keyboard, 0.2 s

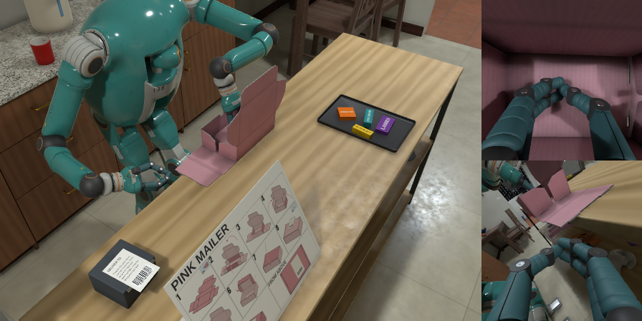R -239 1014 1034, 85 25 46, 34 41 -85, 0, tips 0 -7 144, 12 2 146, -12 2 146. L 11 974 1208, 32 91 -26, -61 -1 -80, 0, tips 0 4 144, 12 -4 146, -12 -4 143. Base. Camera 995, 0 68 74, 100 0 0

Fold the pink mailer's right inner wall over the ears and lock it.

R> d5 w2
